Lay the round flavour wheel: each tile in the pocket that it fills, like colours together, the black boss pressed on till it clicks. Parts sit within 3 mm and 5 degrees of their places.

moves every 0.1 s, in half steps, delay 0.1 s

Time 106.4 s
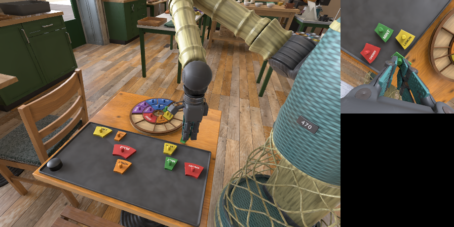C537 R522611371500600499496501600012e521504482

R481500612503512500500e577558627
R482500606503512500500e581568619
R485500601503512500500e584580610
R486500595503510500500e585588598
R486500590503510500500e583596582
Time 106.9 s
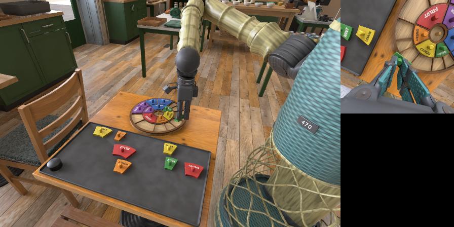C537 R518611400500600499507501600012e544526515

R486500585503510500500e581608571
R486500585503510500500e584622564
R486500582503510500500
R486502582503510500500
R486504582503510500500e578604528
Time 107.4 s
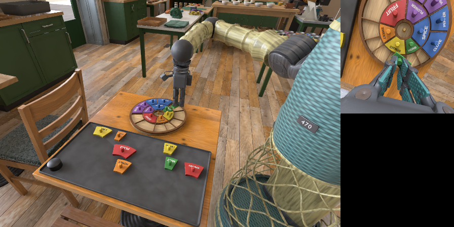C537 R514611423500600498516502599012e568560531

R486506580503510500500e569584517
R491516560504508499500e551564510
R493524536e532542505
R495530519503502500500e516516500
R498532507e508504501
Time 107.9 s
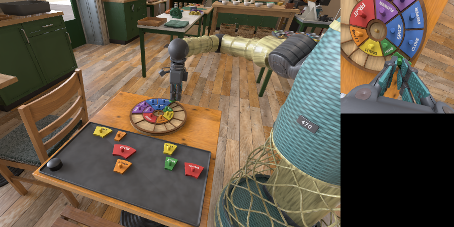C537 R512616437501600499522500598012e581576534

R500522500501502502500e507506502
R500510500e502502499
Re504504502
hold
hold
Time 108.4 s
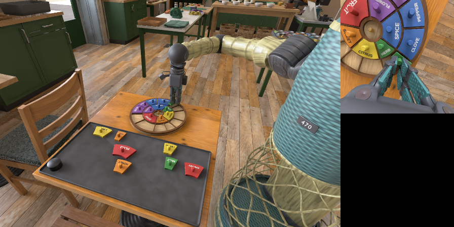C537 R512619437500600500523500597012e582577534

hold
hold
hold
R500500497
hold
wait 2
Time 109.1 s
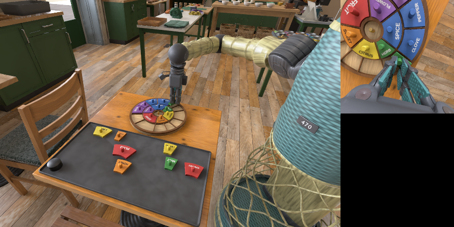C537 R512619437500600500523500597012e582577534

R500504500
R502508499
R502510499
R500508500
R500512500
R500514500
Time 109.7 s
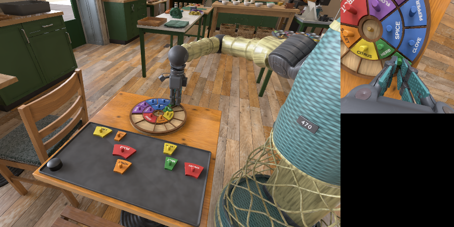C537 R512621437500600500522500597012e582577534

R502510499
hold
hold
hold
R499500498500500500510
hold
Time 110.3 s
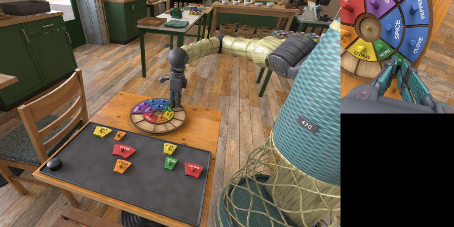C537 R512624437500600500523500597012e582577534

hold
hold
R502488499
R502470499
R499458493500498500500
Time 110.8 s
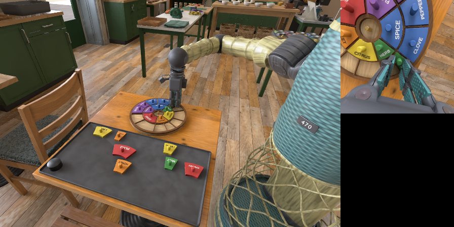C537 R512622437500600500523500597022e582577534

R501458482500494500500
R499470460500490500508
R496484434500486500500
R498494420502484499500
R499498414500484500500
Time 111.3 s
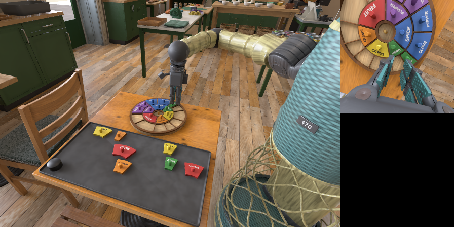C537 R512614426500600500514500599030e566558531

R500500416500484500500
R499498414497484500500
R496498411497484500500
R498498410497484500500
R499500404498482501500
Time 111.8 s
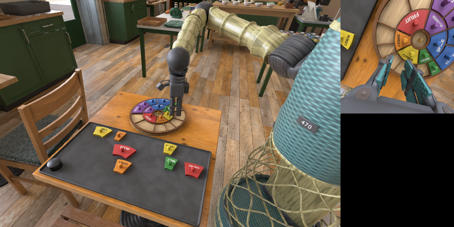C537 R511614403500600501499499600030e541525512

R498500397498480501500e412422394
R496498388497478500500e414434384
R497500383497478500500e418444376
R496500378497478500500e424454371
R498500377499478498500e431464371
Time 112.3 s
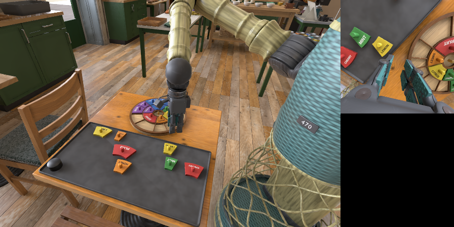C537 R510614374500600501480499598030e517507479

R496500388497478500500e446476382
R497504406498480501500e456488402
R498512430498484501500
R500524454497488500500
R499522476497494500500
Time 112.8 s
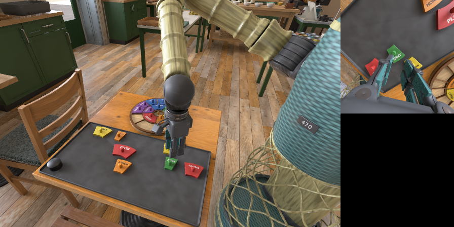C537 R509616349500600501463499593030e506503454

R499514493
R499506498
hold
hold
hold
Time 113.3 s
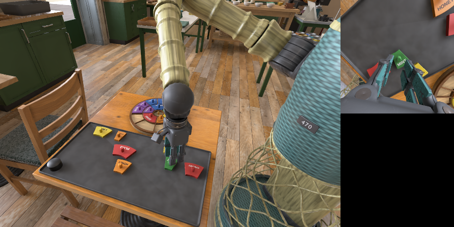C537 R509619347500600500461500592030e505504453

hold
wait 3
R501518502
R502534503
R503532500
R502518499
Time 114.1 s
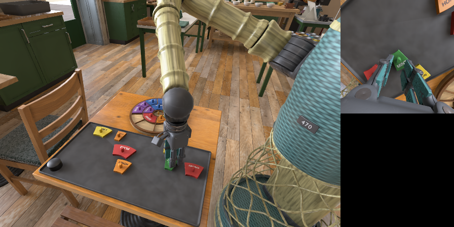C537 R509625347500600500461500592030e504506451

Re497510502
hold
R500500500500498500500
R500500500500498500470
hold
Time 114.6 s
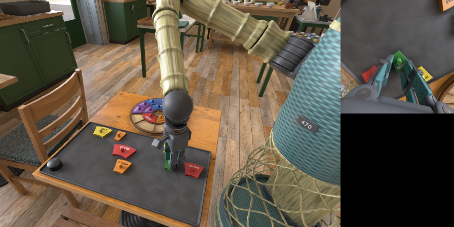C537 R509625347500600500460500592030e503507452

hold
hold
hold
hold
R502480499
R501460502500502500500
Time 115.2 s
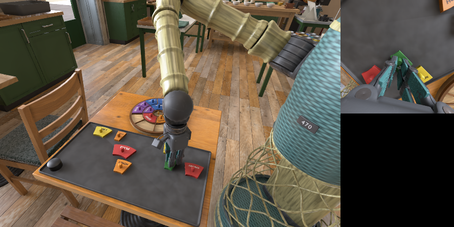C537 R509625347500600500460500592012e503508452

R501450512500506500500
R504452528500510500500e525484544
R505462555500516500500e533494571
R507474581500524500500e543502593
R510480607502530499500e557514615
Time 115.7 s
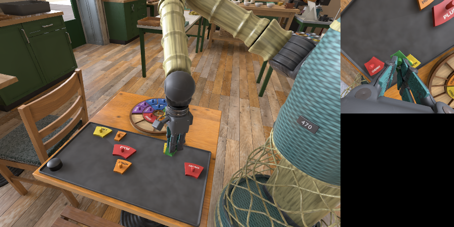C537 R510613359500600499473501596012e512503468

R510484619502532499500e571528632
R511492621502532499500e578544635
R510498617503530500500e581556625
R511502608503528500500
R510500599503526500500
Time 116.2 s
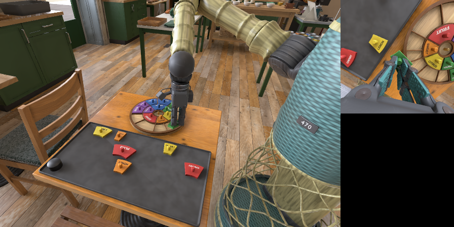C537 R513611390500600499501501600012e534517504

R509500592503524500500
R508500585504522499500
R507502581504522499500
R505502578503522500500
R505502575502520499500
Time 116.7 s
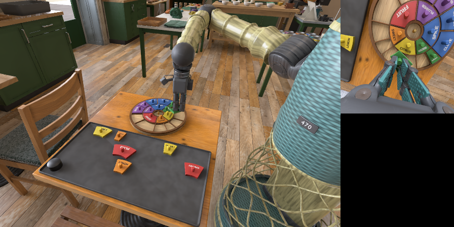C537 R516611414500600499522501597012e558545527

R507504573502520499500e579620539
R506510566503520500500
R505518555503518500500
R503526533503512500500
R500532513503506500500
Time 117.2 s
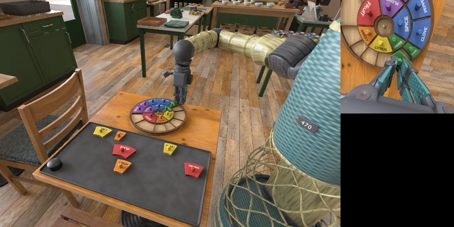C537 R517615429500600499538501593012e576570533

R500530503
R500518500
R500508500
hold
hold
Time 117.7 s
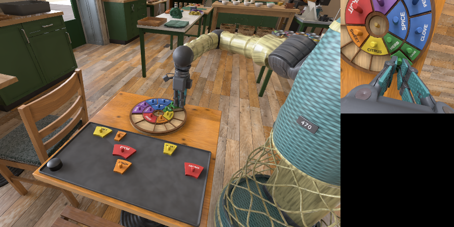C537 R517619430500600500538500592012e577570534

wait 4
R500498497
hold
hold
hold
R500506500500502500500
R500510500
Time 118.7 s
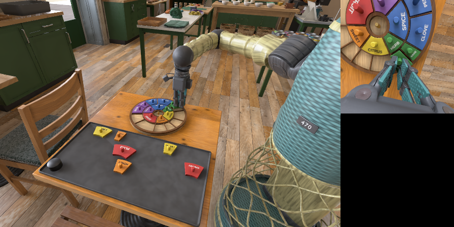C537 R517620429500600500539500592012e577570534

R502510499
R502508499
R500512500
R500516500
hold
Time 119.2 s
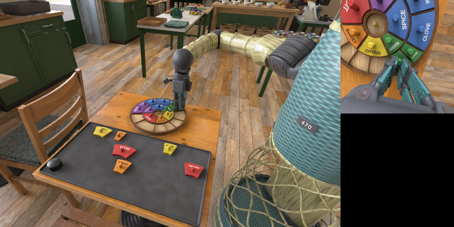C537 R517623430500600500539500592012e577570534

R502502499
hold
hold
R500500500500500500510
hold
hold
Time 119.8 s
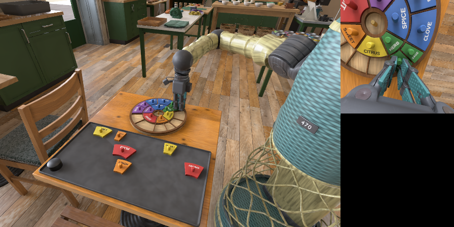C537 R517624430500600500539500592022e577570534

hold
R502496499
R502480499
R498462497
R488458491
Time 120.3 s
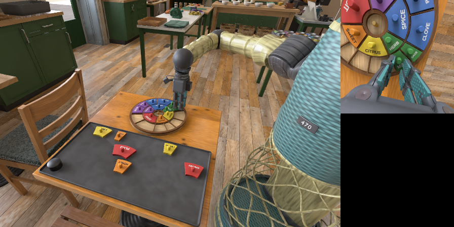C537 R517619429500600500539500592022e577570534

R475464484502498499508
R453478473
R433490461500496500500
R420498453
R414498453498496501500
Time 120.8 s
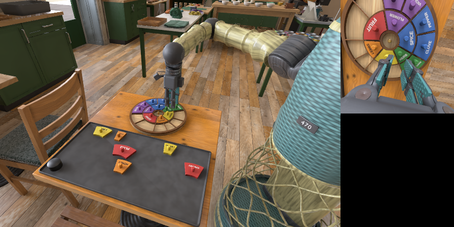C537 R503614421501600500537499593030e559548527

R409498449498496501500
R403498444498496501500
R395498440500496503500
R393500439500496503500
R393500439498494501500
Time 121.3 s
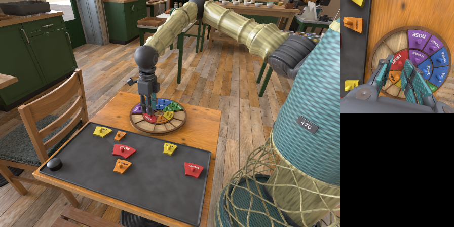C537 R476614407501600501534499594030e534522505

R391500439498494501500e424460407
R391498439500496503500e428476409
R391498439500496503500e433484408
R397500444500496503500e441492412
R412504450500496503500e452502426
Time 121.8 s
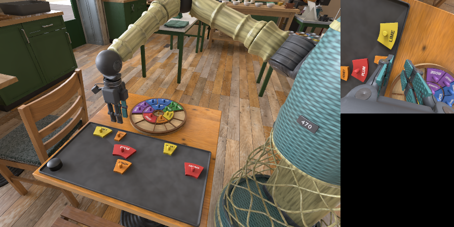C537 R449614392501600501530499596030e518515484

R433510464498496501500
R456518476
R477524487
R491518495
hold
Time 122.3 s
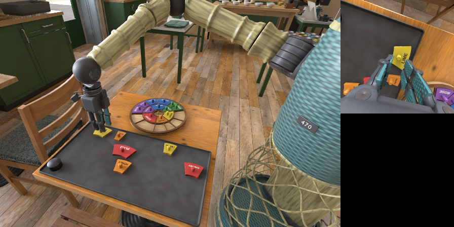C537 R435619384501600500528500596030e508517469

R500500500
hold
hold
R503518500
R503534500
R503532500
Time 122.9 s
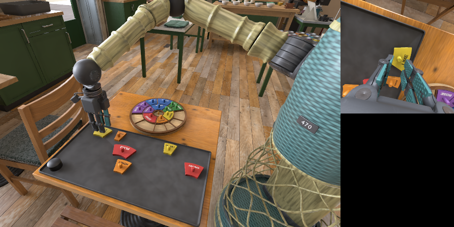C537 R435622384500600500528500596030e507518469

R500518500
R502506499
hold
hold
R500498500501498502470
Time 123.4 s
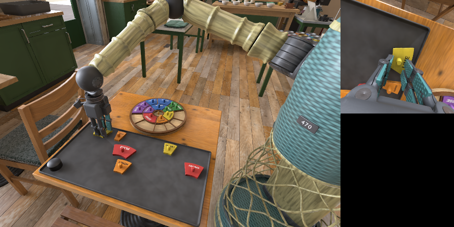C537 R436625384500600500528500596030e507519468

hold
R502498499500500500500
hold
hold
hold
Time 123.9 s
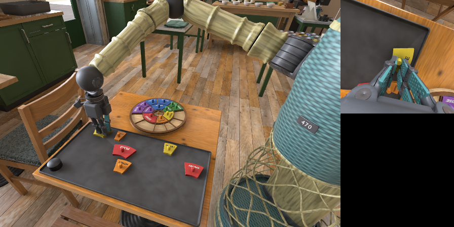C537 R436625384500600500527500596012e507518469

R499480498
R502460499e509490511
R512448503500506500500
R526452510500516500500
R546462517500526500500
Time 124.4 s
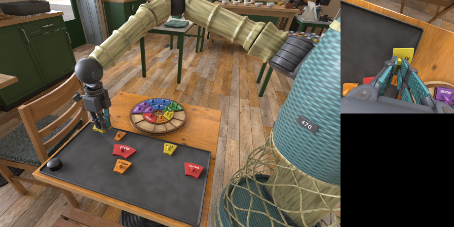C537 R438616385500600500532500595012e510515472

R568472525500534500500
R589480532500542500500e545488564
R602486536500546497500e551496572
R606492541500548497500e554504572
R608498540500548497500e555510574
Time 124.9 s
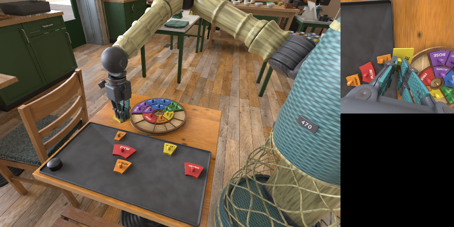C537 R462611394499600500566501575012e523512490

R608500540500548497500e556516571
R607500538500548497500e558524571
R607500538500548497500e560532570
R608500540500548497500e563544570
R608500540500548497500e567560572
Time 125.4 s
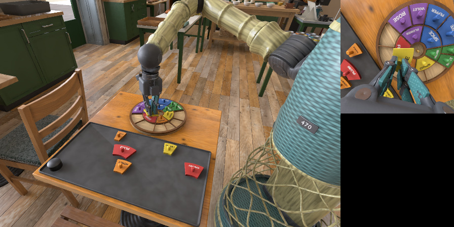C537 R490611405499600499592501539012e540520510

R607502538500548497500e568576571
R596504534500544497500e564582562
R579508529503540498500e551576546
R554516521503530498500e534558527
R534524511502520499500
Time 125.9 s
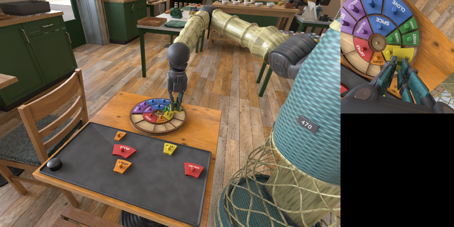C537 R513612414499600500600501501012e556541525

R517532505500512497500
R507534502
R500522500500502500500
R502510499
hold
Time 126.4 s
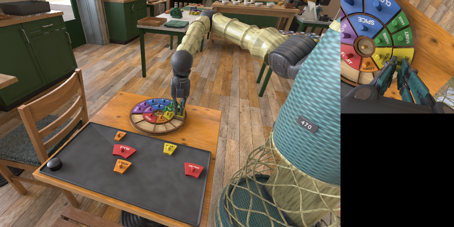C537 R515619414500600500600500496012e557543526

hold
R500500500
hold
hold
R502504499
R502508499
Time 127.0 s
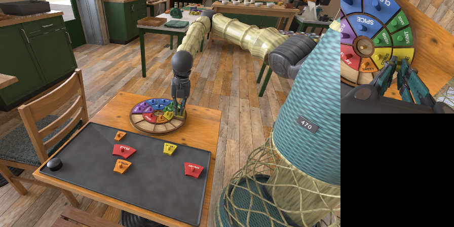C537 R516619414500600500600500496012e557544526

R500510500
R500510500
R502512499
R502514499
hold
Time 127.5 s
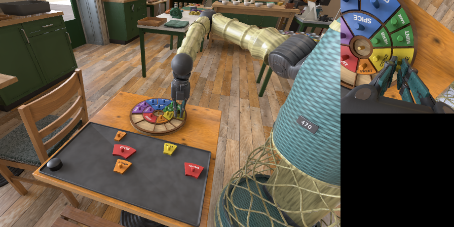C537 R516623414500600500600500496012e556543525

R500502500
hold
hold
R500502500500500500510
hold
hold
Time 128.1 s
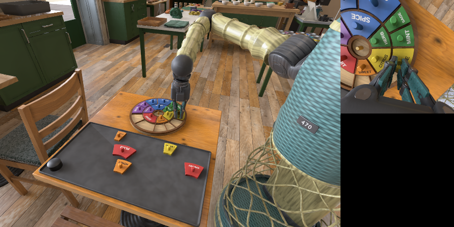C537 R516624415500600500600500496021e556544525

hold
R500488497
R500470497
R499460493500494500500
R499460486500482500500
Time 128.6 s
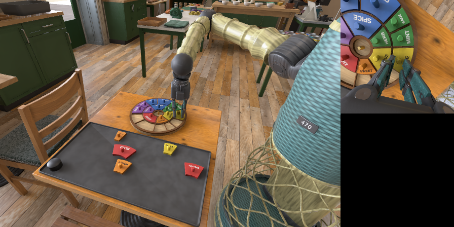C537 R516620414500600500600500496022e557543526

R495470468500462500508
R492482448500442500500
R491492431503428500500e422394427
R490498419501420502500e416404413
R489500412500416500500e416416403
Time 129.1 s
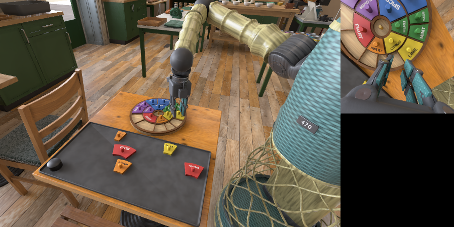C537 R514614401500600501590500543030e540520510

R487500409499410498500e421430399
R486500404497408500500e428448402
R487498403497406500500e432458398
R488500407497410500500e439470400
R490504419498418501500e450484417
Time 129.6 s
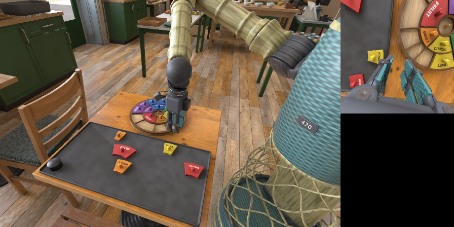C537 R510614376500600501527499596030e520505482

R493510439498430501500e462498438
R495518461497448500500
R495522478497468500500
R498518491500484500500
R500510497
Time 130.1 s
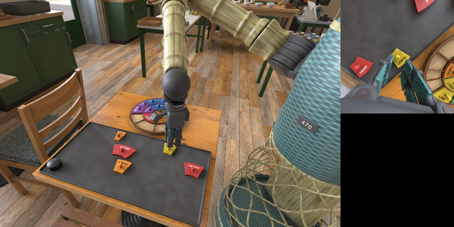C537 R508618364500600500478500598030e513505470

hold
hold
hold
hold
R502518499
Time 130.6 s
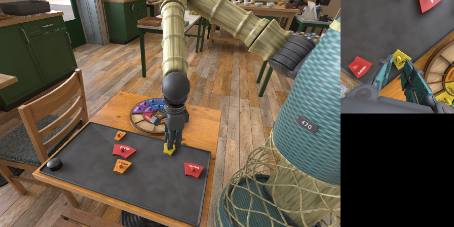C537 R508619364500600500477500597030e513505470

R503534500
R503530500
R501516502e495514504
R502506499498500501500e498512507
R500502500e500504503
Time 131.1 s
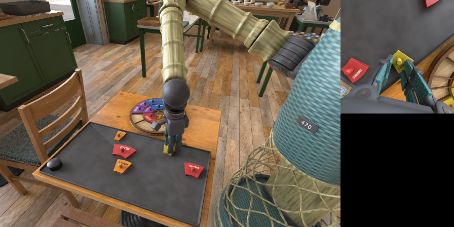C537 R508625364500600500477500597030e511508469

hold
R502500499500500500470
hold
hold
hold
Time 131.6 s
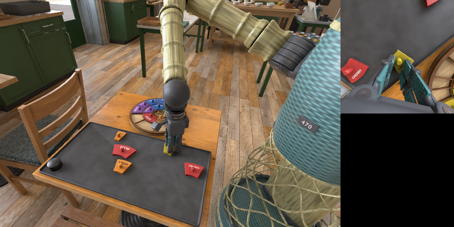C537 R508625364500600500477500597012e511508469

hold
hold
R500480500
R500460500500502500500
R502450506500514500500
R502452516502528499500e525486531
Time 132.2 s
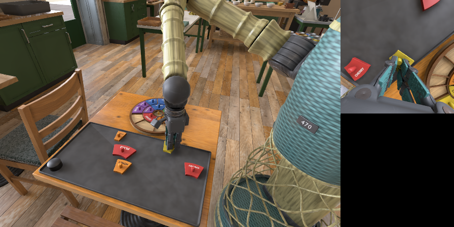C537 R508620364500600500479500598012e514504471

R501462530502548499500e529494543
R502474544500566500500e534498552
R505480558500580500500e541502562
R505486565500590500500e546508568
R505494568502594499500e547520573
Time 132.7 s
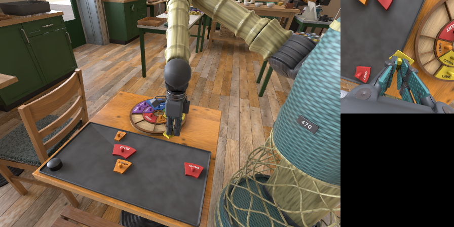C537 R509611376500600499536501593012e524505488

R503498569502594499500
R504500570502592499500
R506500566502592499500e552536569
R506502559502586499500e546542558
R501508550503576500500e538538549
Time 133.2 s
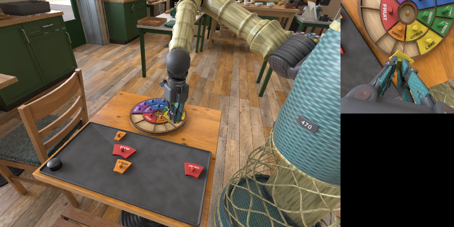C537 R511611394500600499595500532012e539515507

R502516534503558500500
R503524520502540499500
R500530510500522500500
R501532504501510502500
R501524502
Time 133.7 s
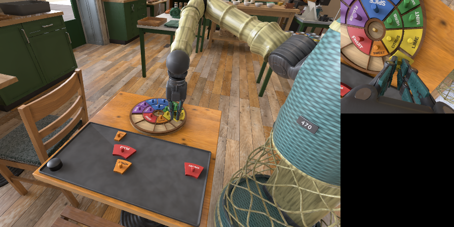C537 R511617402500600500600500491012e541520511

R500510497500500500500
R500502497
hold
hold
hold
R500504500
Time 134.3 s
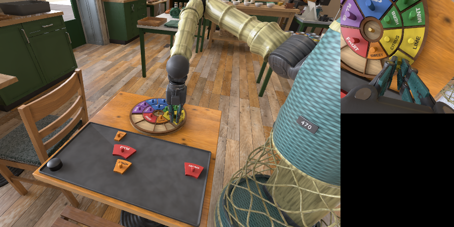C537 R511619402500600500600500490012e541520510

R500508500
R502510499
R502510499
R502512499
R500514500
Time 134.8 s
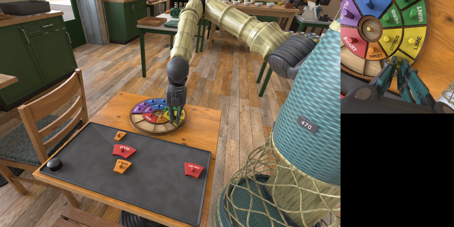C537 R511622402500600500600500490012e540520510

R500510500
hold
hold
R502502499500500500510
hold
